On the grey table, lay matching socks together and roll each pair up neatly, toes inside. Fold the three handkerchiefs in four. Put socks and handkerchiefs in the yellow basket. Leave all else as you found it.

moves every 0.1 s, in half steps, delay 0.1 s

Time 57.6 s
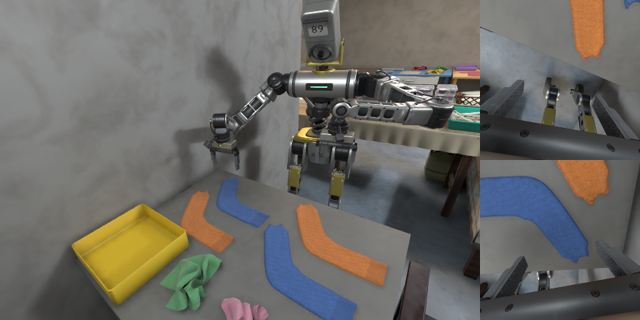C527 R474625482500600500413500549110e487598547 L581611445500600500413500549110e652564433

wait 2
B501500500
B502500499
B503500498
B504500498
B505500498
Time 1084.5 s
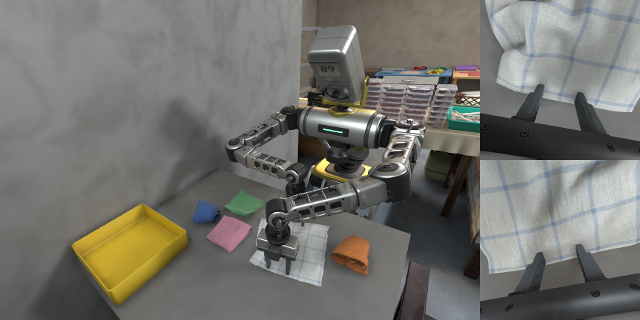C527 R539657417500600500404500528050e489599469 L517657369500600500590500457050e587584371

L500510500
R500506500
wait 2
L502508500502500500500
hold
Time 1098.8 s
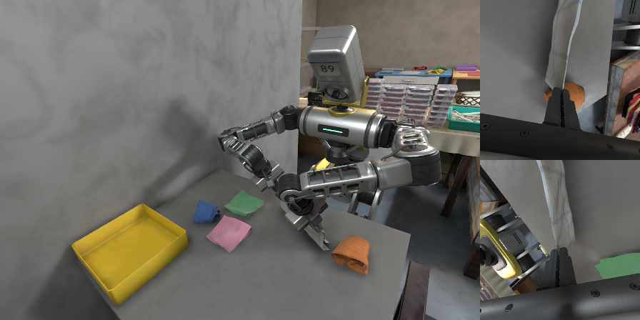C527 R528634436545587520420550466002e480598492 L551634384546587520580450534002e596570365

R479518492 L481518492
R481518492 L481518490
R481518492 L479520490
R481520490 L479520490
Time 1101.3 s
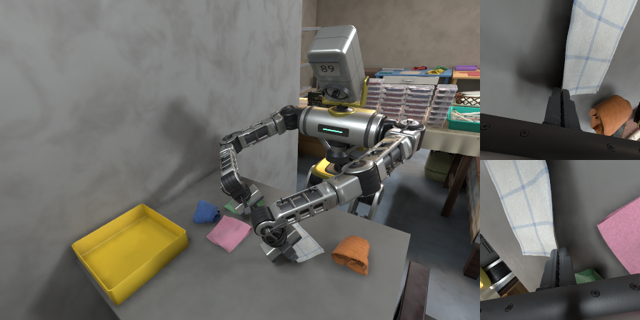C527 R508653427543588519419547465002e482602489 L530653376543589518581454535011e575588383

R475488489497500508500 L475488487494500516500
R465480485495500512500 L465482485492500521500
R469472487492496515500 L471474487490498523500e519462474
R479468492492494517500 L483466492490494523500
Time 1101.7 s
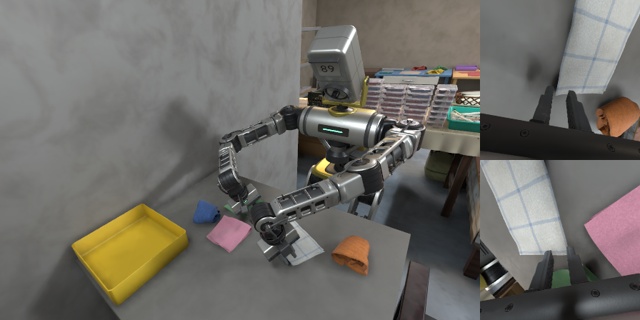C527 R503650425538591517416541464022e482600488 L526651374533593515585464537022e576585381

R488460495490490519500 L496458498490490521500
R494454497490486519500 L504454502490486521500
R498458500490486519500 L510458505490484519500
R498464500490486519500 L511464507492484519500
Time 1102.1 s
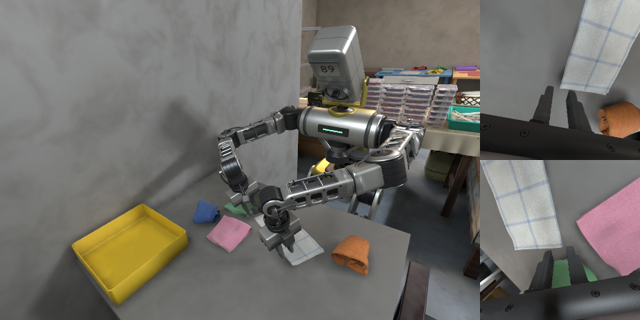C527 R500644424526596513415529457022e480595488 L524644373519598509587479544022e585575372

R496474496491480513500 L515474508495482514500
R497482494491476505500 L519482508497476508500
R497490490494474501500e498488498 L523490508499474506500e532482483
R495490487494474499500 L527490511502474504500e536478485
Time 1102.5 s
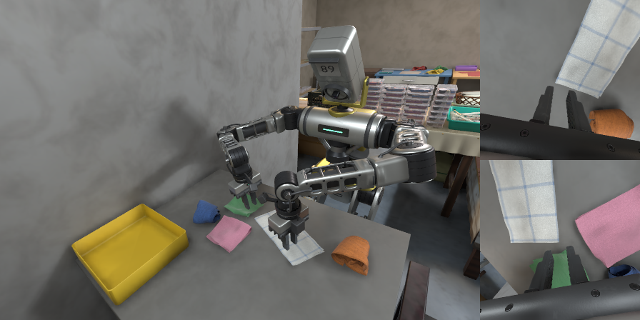C527 R500636423513599508420515442022e480592489 L527636374505600505581493559022e595569366

R497490486492474499500 L533490513502474504500
R497490486492476501500 L533490513500474504500
R496490483492476501500 L537492516500474504500
R496492481492474501500 L538492518502474504500
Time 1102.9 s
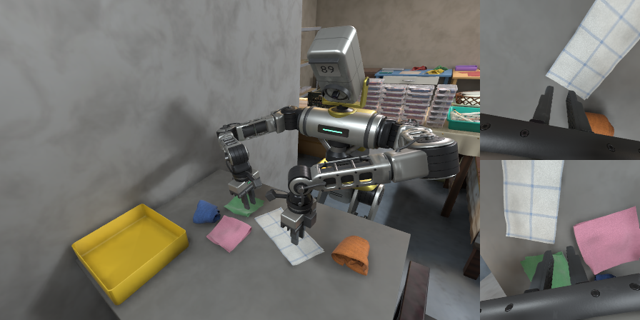C527 R499634420512599505432512427022e480590488 L534634377500600506568495573022e603565363

R496494481492474501500 L540494518501474506500
R498494480492474501500 L540494518499474506500
R498496480492474501500 L538496522500474504500
R498496480492476501500 L534496523500474504500
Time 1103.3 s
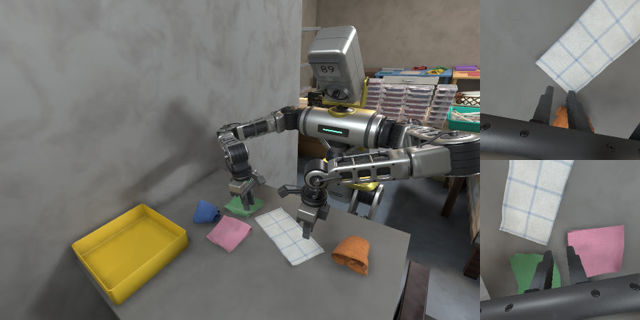C527 R498633416510599501448507415022e480590485 L542633381495600505552498585022e613562360

R498498482492476501500 L532498525502474504500e530484497
R500498482494474501500 L530498525502474504500
R502500482496474500500 L526498527500474504500
R502502482496474498500 L521500528500474504500
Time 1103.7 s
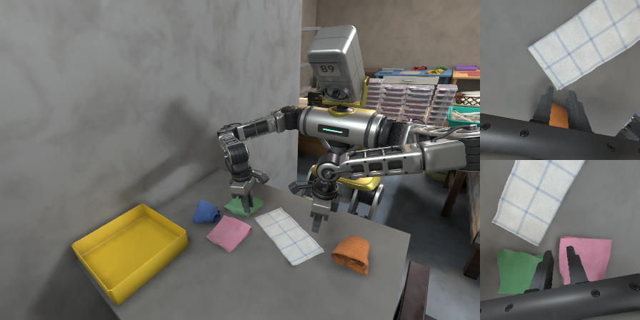C527 R498632412510600498465501406022e481590483 L549632386491599504535499594022e620559359

R502502482498474496500 L519502530500474504500
R504502482500474496500 L517502532502474504500
R504502482500474496500 L513502533502474504500
R504502480498474496500 L511502535500474502500
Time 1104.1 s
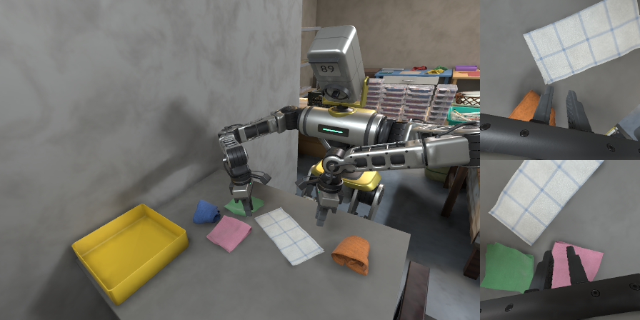C527 R498632409512599498481501402022e482590479 L553632392487599502518501598022e622557360

R506504480498474498500 L510504537500474502500
R508504481500474498500 L508504539502472504500e485484509
R508506481500474496500 L506506541502472504500
R506506480500474496500 L504506543500474504500
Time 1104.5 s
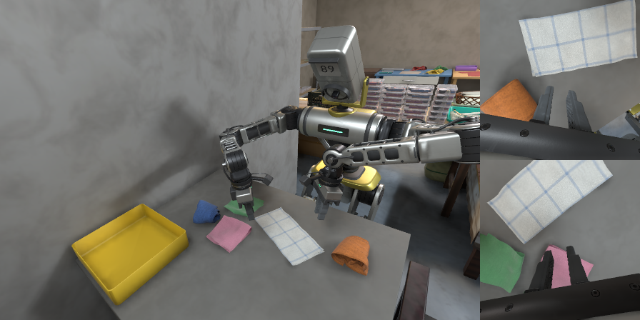C527 R500633404515599501504501400022e484590474 L556633400484599499496500600022e620555361

R508508479500474496500 L504508545500474504500
R510506479498476496500 L502506544502474504500
R508506485498482498500 L501506534502480502500
R503504490500488500500 L500504522500488502500
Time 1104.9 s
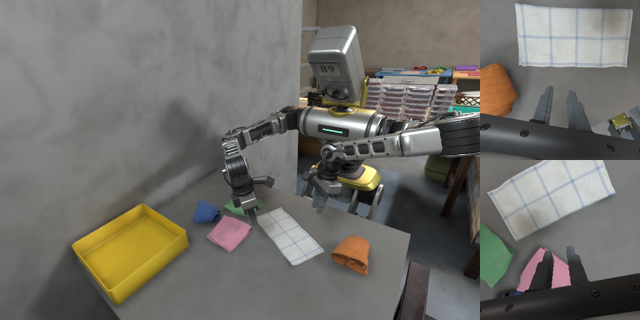C527 R501634400518598504521501402022e487590468 L556634408482598496479500598022e612553364

R502502496500494500500
L500500502
hold
hold
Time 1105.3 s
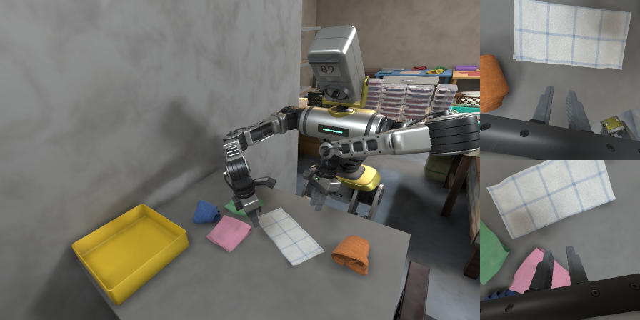C527 R502635398518598505528500404022e488590467 L556635413481598494471500596022e609552365

R506502501500500500540 L494502499500498500540
R514506501500498500540 L486506501500496500540
R528512505500494500540e500502500 L474512501500496498540
R538516506500492500519 L464516500500494498518
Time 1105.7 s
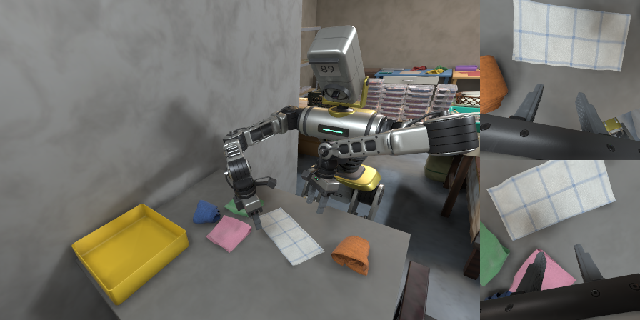C527 R503635398518598505529500404061e488591467 L555635413481598494470500595062e608553365

R540520506500492500500 L462520500500492500500
R538524506500492498500 L464522500500492500500
R532524505500492498500 L468524501500492500500
R528526505500492500500 L474526501500492500500
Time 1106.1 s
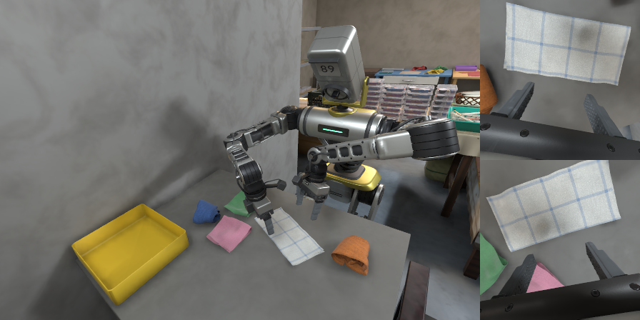C527 R511639400518598506534500406080e489593467 L548639413482598494466500594080e600556367

R524528504500492500500 L478528500500492500500
R520530504500492500500 L482530498500492500500e479514508
R512532503500494500500 L486532497e483516504
R510532503 L490532497500498500500e486520503
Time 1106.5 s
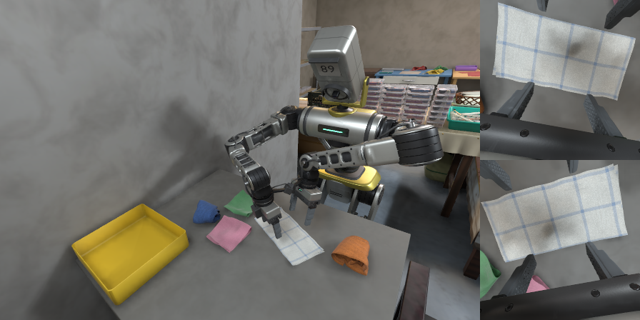C527 R517646401517598508540500408080e490596466 L542646413483598492460500591080e595559369

R508536503 L494536495e488520501
R506538503 L496538498
R502530502 L496530500
R502520502 L498518500
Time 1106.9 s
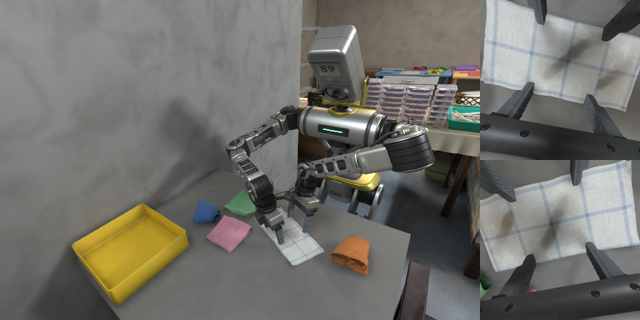C527 R518652401517598508541500409080e491600467 L541652412483598492459500591080e592564370

R500508500 L500508500
hold
hold
R500500500
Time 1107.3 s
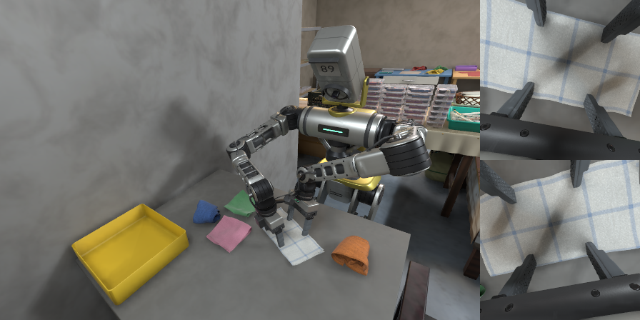C527 R518656401517598508541500409080e491601467 L540656412483598492459500591080e591566370

L500500500
R500504500 L500504500
R502506500 L498508500
R502506500 L498510498
R500506500
R500508500
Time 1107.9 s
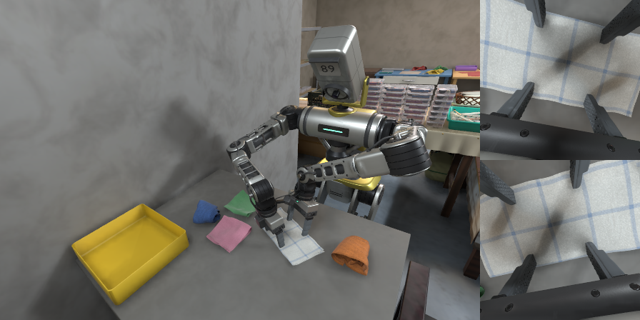C527 R519656401517598508541500409080e491601467 L540656412483598492459500591080e591566370

L500508498
hold
R500510502
hold
R500508500
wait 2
R500508502500500498495 L500508498500500500495
hold
R500508500500500500495 L500508500500500500495
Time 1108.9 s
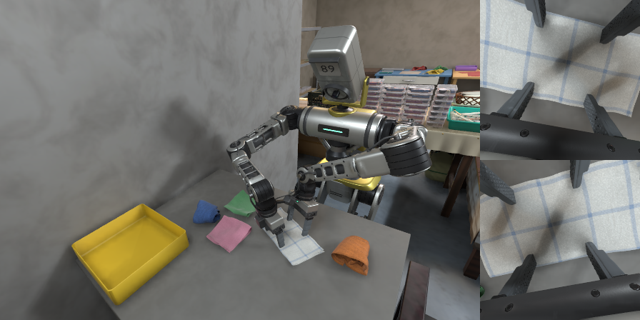C527 R519656401517598508541500409080e491602467 L540656412483598492459500591080e591566369

hold
R500506500500500500495 L500508500500500500495
hold
R500508500500500498495 L500506498500500498495
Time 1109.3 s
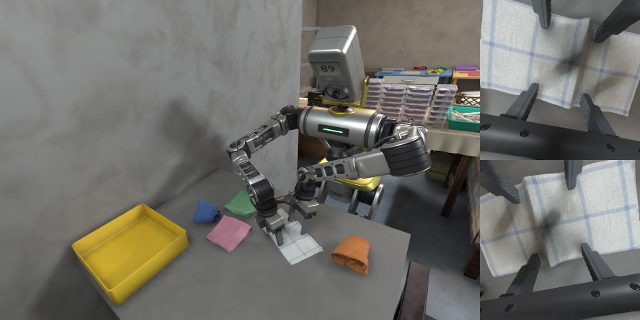C527 R519656401517598508541500409065e491602467 L540656412483598492459500591067e591566370

hold
R500508502500500500495 L500508500500500500495
hold
R500506500500500500495 L500508498500500500495
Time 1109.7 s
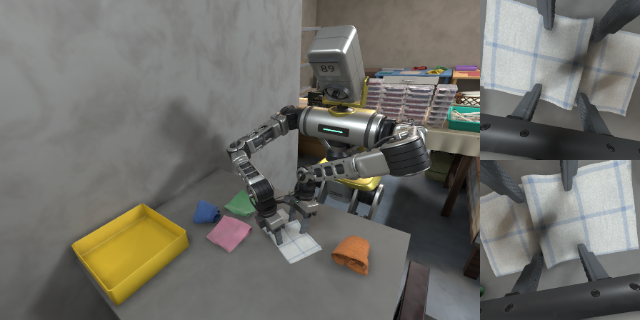C527 R519656401517598508541500409056e491602467 L540656412483598492459500591057e591566370

hold
R500508500500500498495 L502508498500500500495
hold
R500506500502500500495 L500508500500500498495
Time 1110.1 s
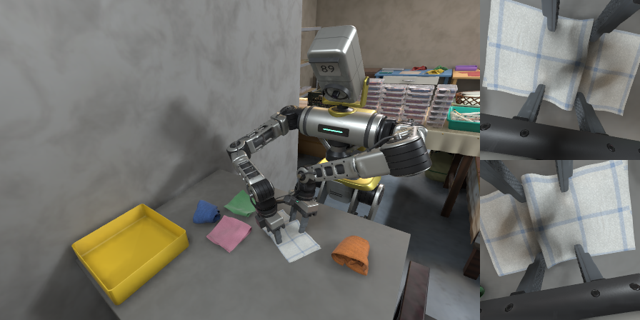C527 R519656401517598508541500409046e491602467 L540656412482598492459500591047e591566369

hold
R500508500500500500495 L500508500500500500495
hold
R498508502500500500495 L502508498500498500495
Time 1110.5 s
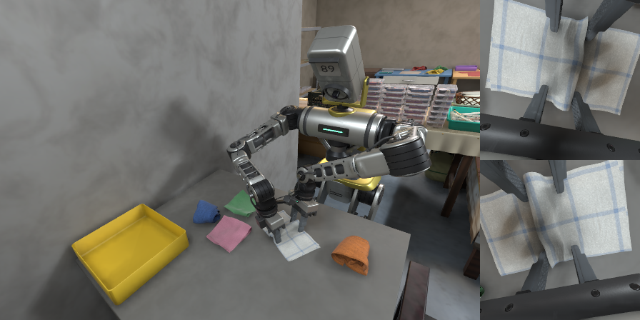C527 R519656401517598508541500409036e491602467 L540656412483598492459500591038e591566370

hold
R500506502502500500495 L502508498500500498495
hold
R500508502500500498495 L500508500500500498495
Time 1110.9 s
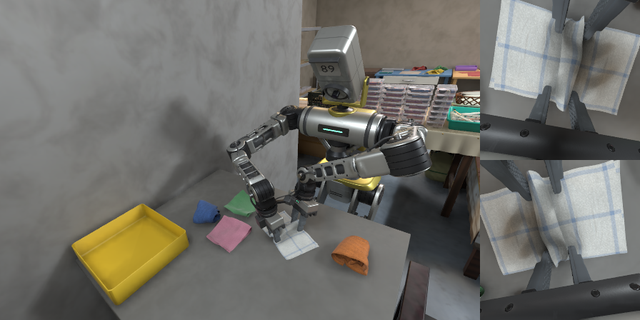C527 R519656401517598508541500409027e491602467 L540656412482598492458500591028e591566369

hold
R498508502500500500495 L502506500500500500495
hold
R500508500502500500495 L502508498500500500495
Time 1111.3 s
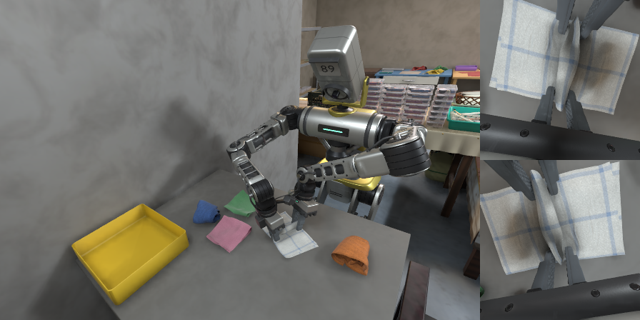C527 R519656401517598507542499409018e491602467 L540656412483598492459500591019e591566370

hold
R498506500500500500496 L500508498500500498495
R498508500
R498508500500500500497 L502506500500500498497
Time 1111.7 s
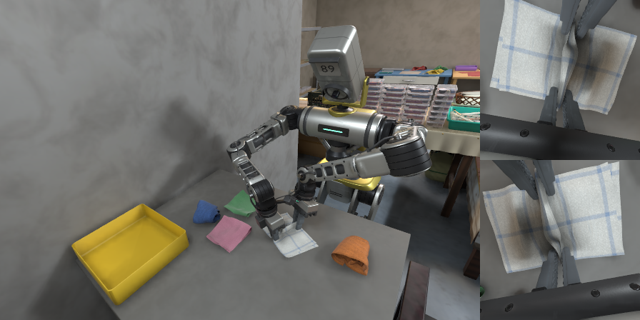C527 R519656401517598508542500409009e491602467 L540656412482598492459500591010e591566369

hold
R498508502502502500497 L502508500500500500497
hold
R498510502500500500500
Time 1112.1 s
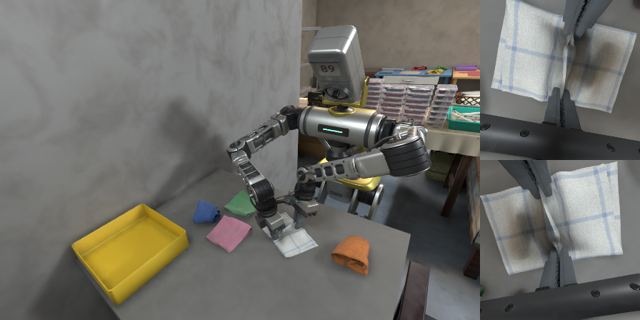C527 R519656401517598508541500409003e491602467 L540656412482598492459500591003e591566370

hold
hold
R498508502502500500504 L502508500502500498504
hold
